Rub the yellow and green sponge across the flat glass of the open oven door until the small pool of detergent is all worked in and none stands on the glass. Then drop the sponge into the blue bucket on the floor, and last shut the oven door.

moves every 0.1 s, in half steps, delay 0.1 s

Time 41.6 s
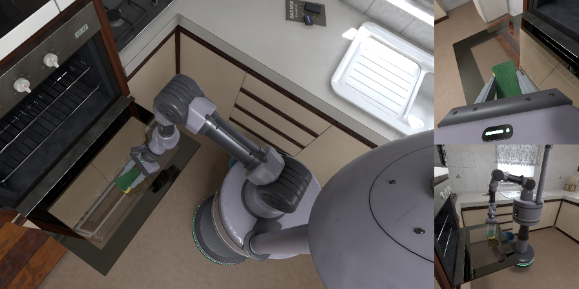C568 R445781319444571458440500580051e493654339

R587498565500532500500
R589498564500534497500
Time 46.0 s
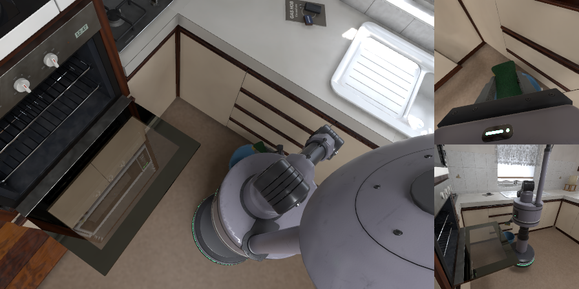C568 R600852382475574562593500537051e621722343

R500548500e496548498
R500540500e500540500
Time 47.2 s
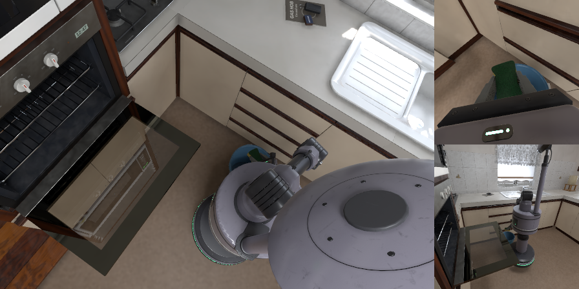C568 R600879382475574562593500537051e620747343

R500538500e501538502
R500540500e501540502
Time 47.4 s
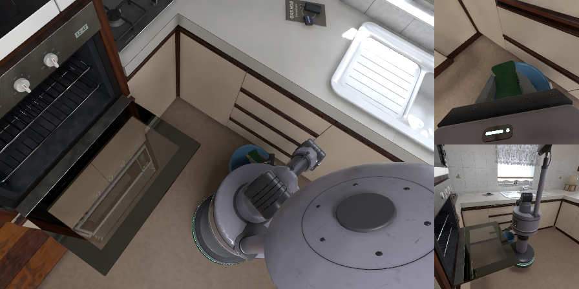C568 R600884382475574562593500537051e620754343

R500544500e498544501
R500542500e498542501
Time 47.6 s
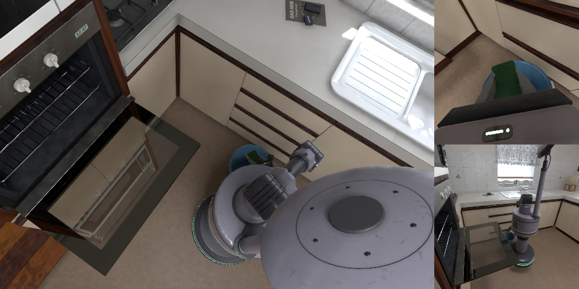C568 R600889382475574562593500537051e620759343

R500536500e501536502
R500528500e504530505
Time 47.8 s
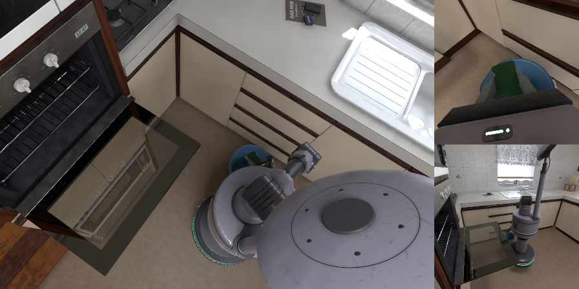C568 R600892382475574562593500537051e620761343

R500520500e504520505
hold
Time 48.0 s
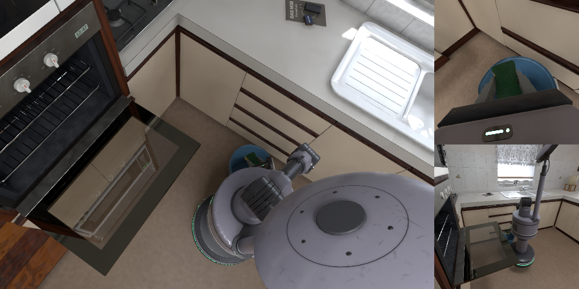C568 R600895382475574562593500537051e621765344

hold
hold
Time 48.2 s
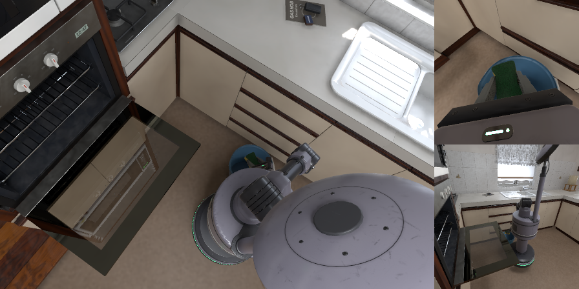C568 R600895382475574562593500537051e621765344

R500502500
hold
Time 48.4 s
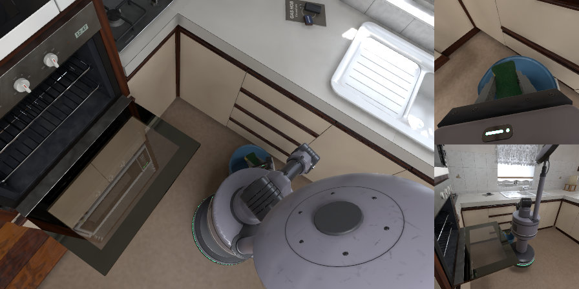C568 R600895382475574562593500537051e621765344

R500500500500500500537
hold
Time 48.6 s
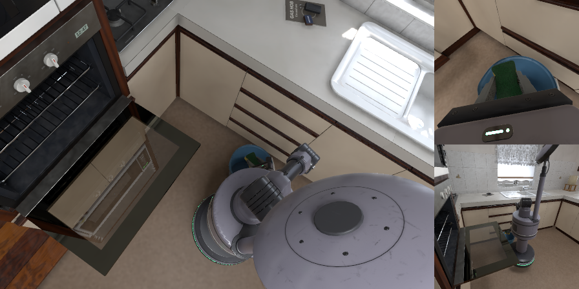C568 R600895382475574562593500537051e621765344

hold
R500502500
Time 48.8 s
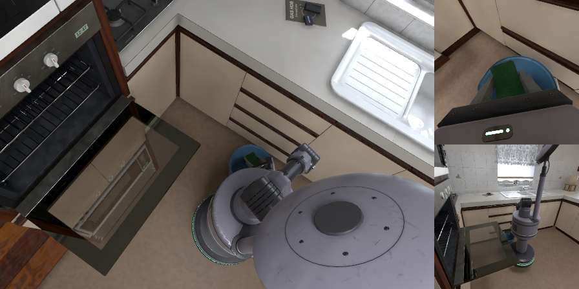C568 R600895382475574562593500537074e621765344

hold
hold
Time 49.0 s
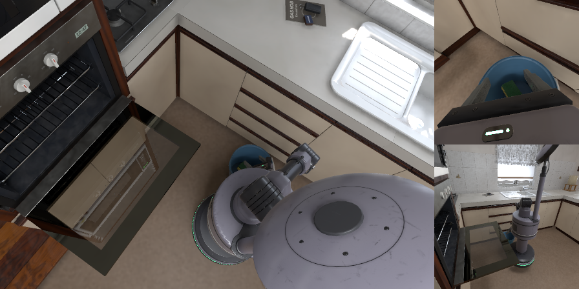C568 R600895382475574562593500537088e621765344

hold
hold
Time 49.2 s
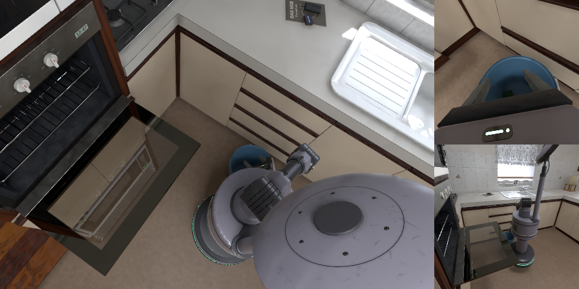C568 R600895382475574562593500537088e621765344

hold
R492492499500498500460
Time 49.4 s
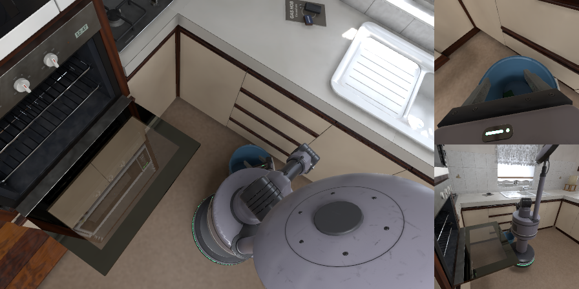C568 R600895382475574562593500537088e621765344

R478482497502492499460
R459470495503484500460
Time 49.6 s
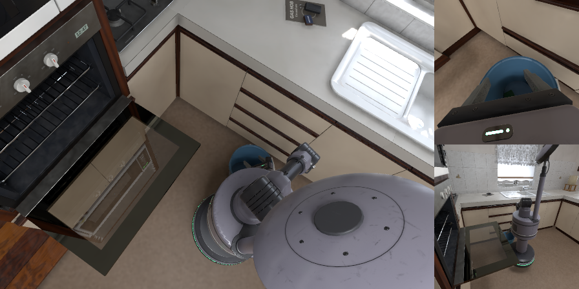C568 R598894382474574562592500538088e621765344

R441458494504478502460
R426446490505472504460
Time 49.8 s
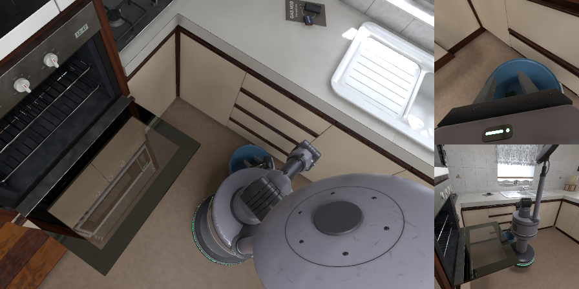C568 R593890381470574561590500544048e621762346

R415436488505468504460
R409432487505466506460
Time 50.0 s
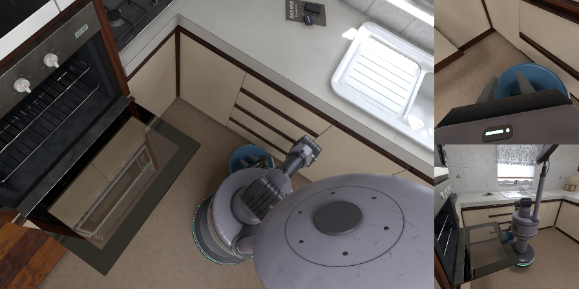C568 R585884380464573558585499553042e620758350

R409432487505466506468
R409432487505466506500
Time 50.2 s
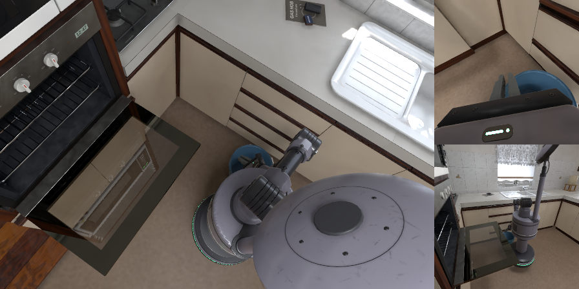C568 R575877379456571554577500563000e618752354

R408432486505464506500
R408432486505464506500
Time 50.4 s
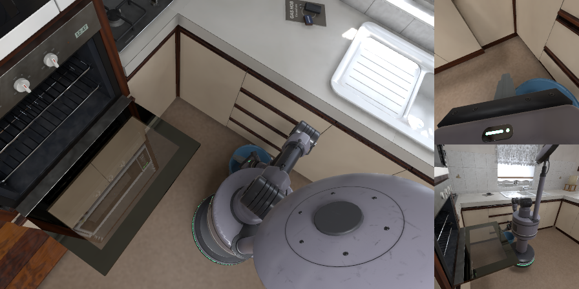C568 R565869377449570549569499572000e614746360

R408432486504466509500
R409432485504466509500
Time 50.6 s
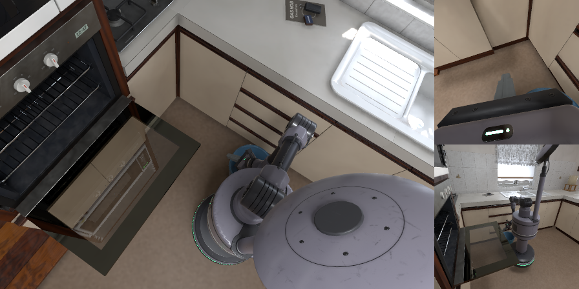C568 R555862376442569543559499581000e608740365

R411432483503464508500
R409432485503464508500
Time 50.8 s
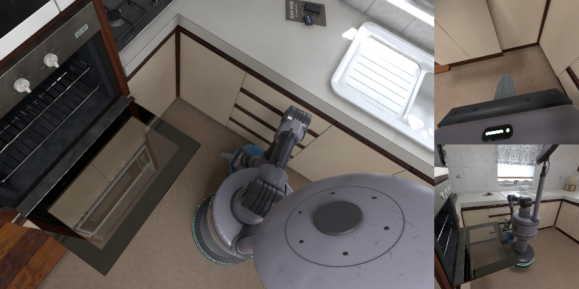C568 R546855374435567536549500587000e602734370

R409432485503466508500
R411432483502466509500
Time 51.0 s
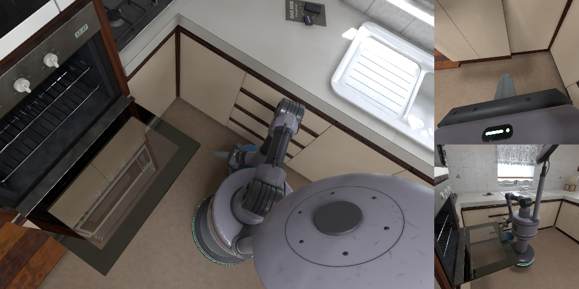C568 R536847372430566528537500593000e593727374

R411430483502466509500
R411430483502464509500
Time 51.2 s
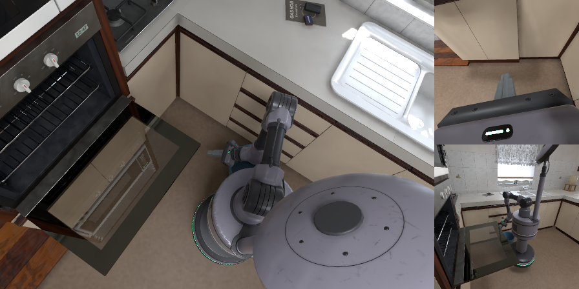C568 R526840370426564519525500597000e583720377

R414432484502466509500
R419432485502468509500
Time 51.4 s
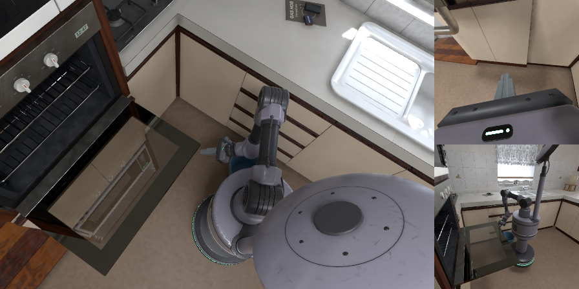C568 R514830368422563508510500600000e568709377

R425430486499470508500
R439428488499476508500
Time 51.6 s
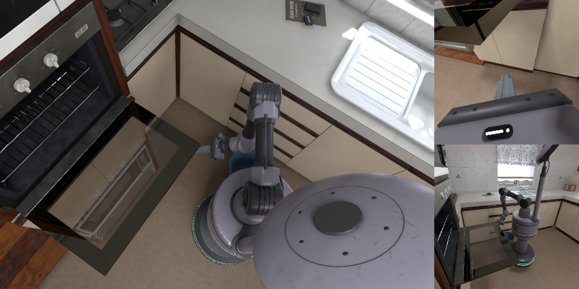C568 R508825367421561501501500600000e564706377

R457428492499482506500
R475426496
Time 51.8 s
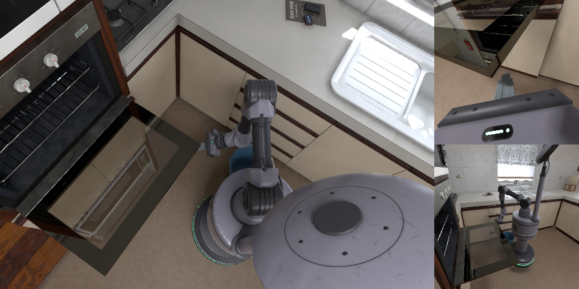C568 R502817366420560495493500600000e557698374

R487424499500494503500
R493422500
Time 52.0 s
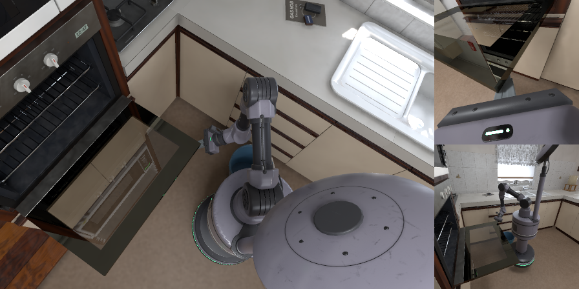C568 R500809365420559492490500600000e555691371

R494422502
R492418503
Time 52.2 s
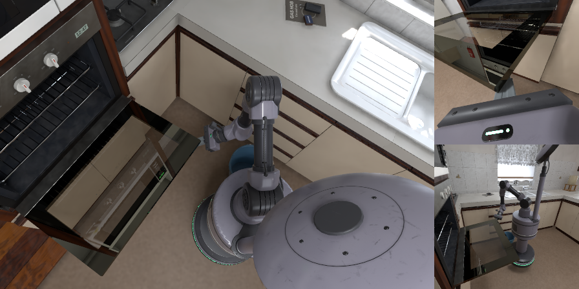C568 R500801365420559492489500599000e555683367

R491414504
R488408507
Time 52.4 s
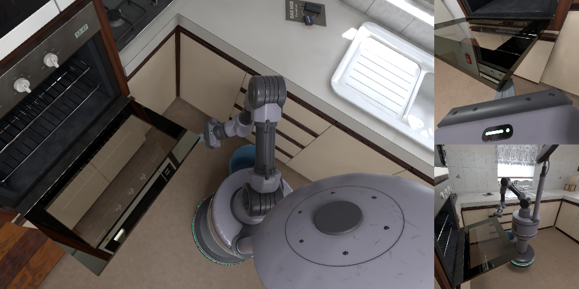C568 R499792366420559492489500599000e555674361

R484404509498502501500
R479402513500504503500
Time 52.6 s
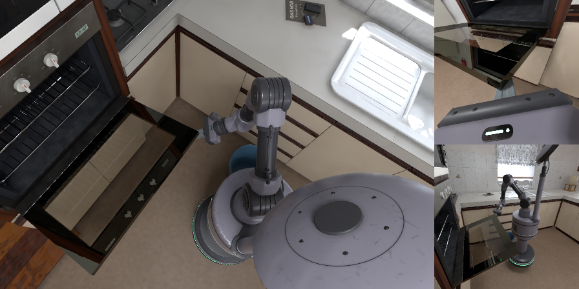C568 R497779367420559492490500600000e555662350

R475402516501504502500
R470402520500506500500
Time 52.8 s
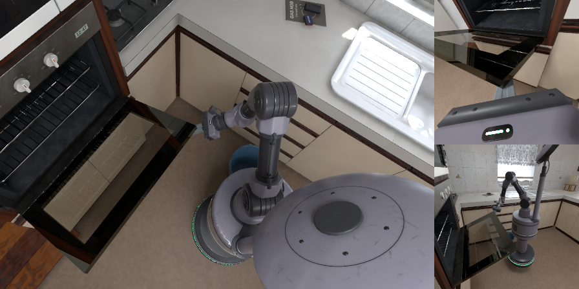C568 R495771368419559493492500600000e555658345

R465402523500508500500
R459404525501508502500
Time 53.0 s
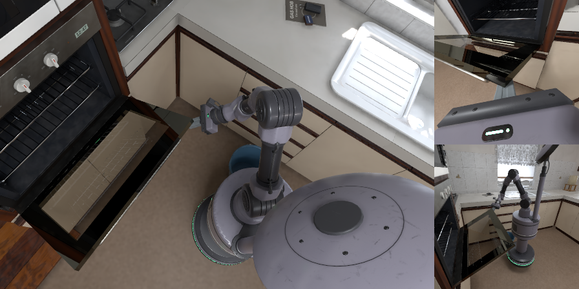C568 R492760370420559495494500600000e555652336

R454408529501508502500
R451412531498508501500
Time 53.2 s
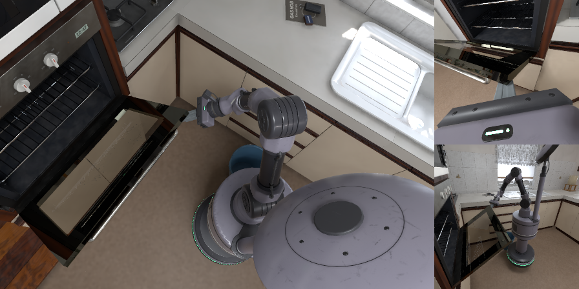C568 R487750373419559498497500600000e554648328

R446414535500510503500
R441418538501510502500
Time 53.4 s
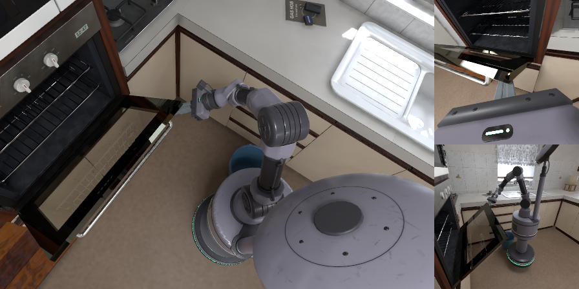C568 R482741377419559500500501600000e554646322

R437420539501508502500
R434426541501510502500
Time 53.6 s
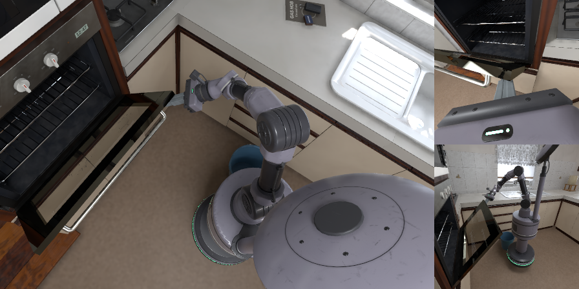C568 R475732381420560503504500600000e553645319

R432430542502510503500
R429436545502510503500
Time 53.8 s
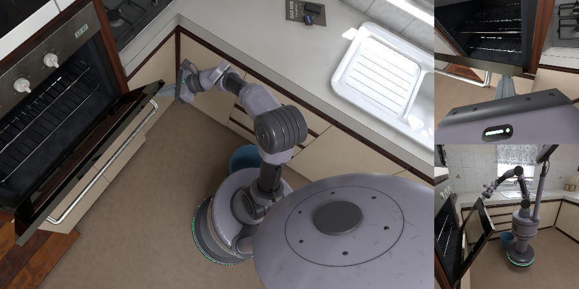C568 R466722386420560506508500600000e551645318

R428442548501510504500
R428450548501508504500
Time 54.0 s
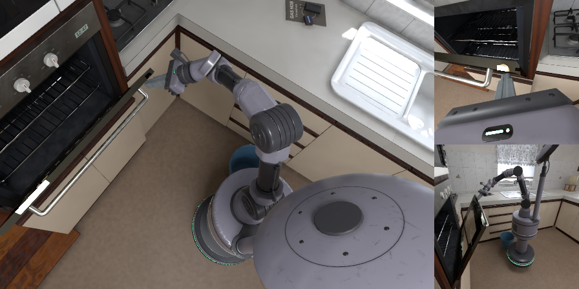C568 R460718390420560509511500599000e549645319

R429456545502508503500
R430464544501508502500
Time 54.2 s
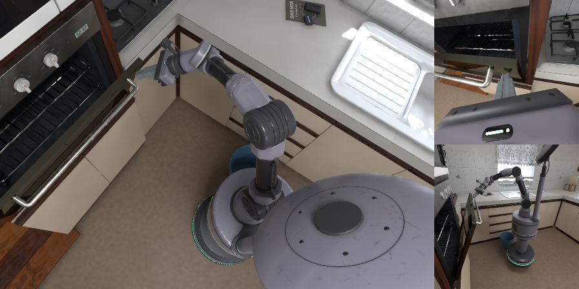C568 R452712395420560511514500599000e546647322

R436472542501508502500
R441478538502506503500
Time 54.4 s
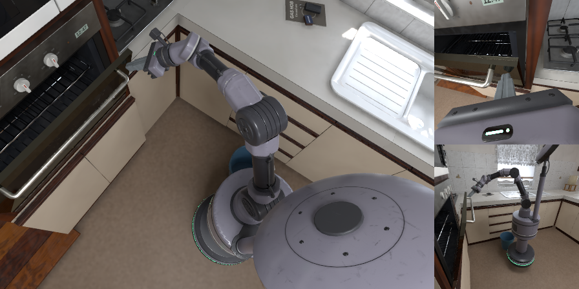C568 R444708400421560513516501599000e542649325

R447484536502506503500
R450488534
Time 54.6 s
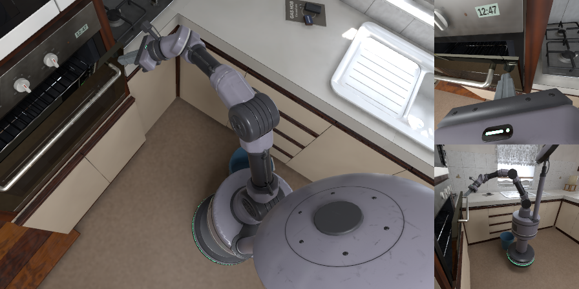C568 R438706403421559514518500598000e538652328

R455492530
R462494526501502502500
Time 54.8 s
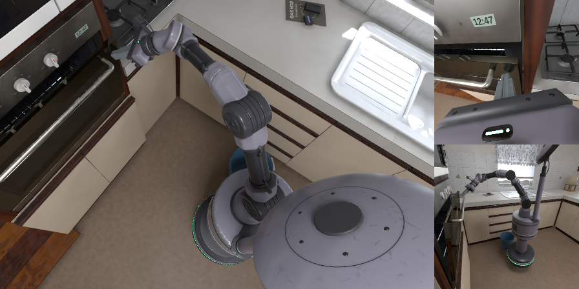C568 R433705407421559515519500598000e535655332

R468496521
R477498517501502502500
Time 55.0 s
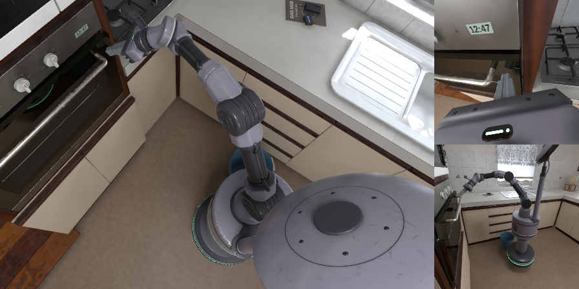C568 R429704409421559516520500598000e531658335

R487500512
R494500505
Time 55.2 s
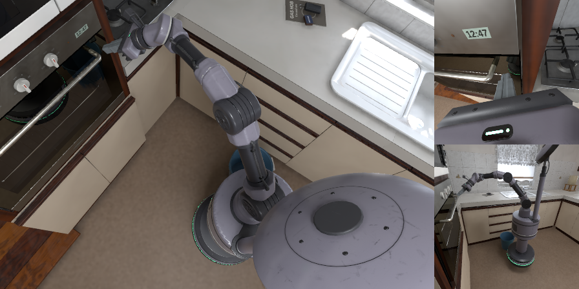C568 R427703411421559516520500598000e529660336

hold
hold
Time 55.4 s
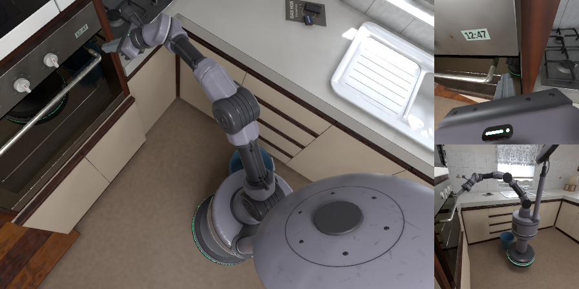C568 R426703411421559517520500598000e529660337

hold
hold
